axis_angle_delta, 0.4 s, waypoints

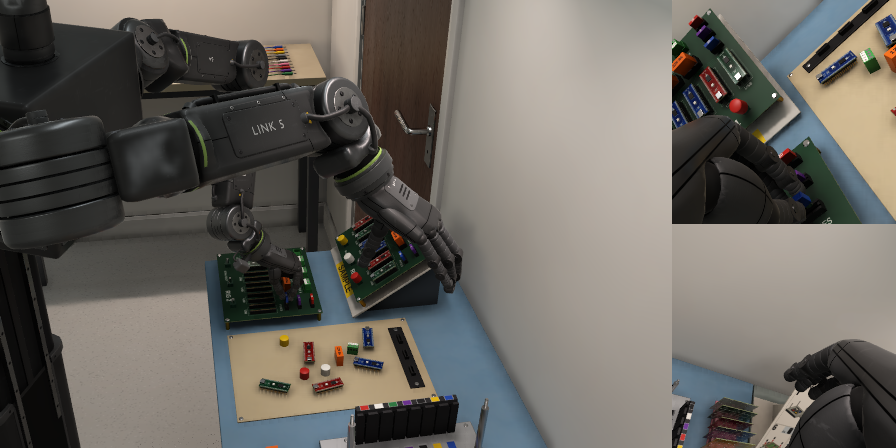R 560 -100 502, 0 0 -100, 100 0 0, 81, tips 13 -10 103, 18 89 104, 3 90 105, -11 90 102, -24 88 86. L 273 372 53, 3 2 -100, -89 -45 -3, 0, tips 12 -33 105, 19 -46 106, 4 -46 105, -8 -35 47, -19 -35 43. Base. Camera 640 -829 1020, -19 82 -54, 97 24 3

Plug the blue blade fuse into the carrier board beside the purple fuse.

right position: 0.0 0.0 0.0; rotation: 1.00 -0.08 0.01 0.1
left position: -0.1 0.0 -0.7; rotation: -0.49 -0.39 -0.78 0.3; thumb: 0.1 -1.9 -0.8; index: -0.2 1.2 -0.5; middle: 0.0 0.8 -0.4; ring: 0.0 -0.1 0.0; little: 0.0 0.0 0.0
base: 0.0 0.0 0.0
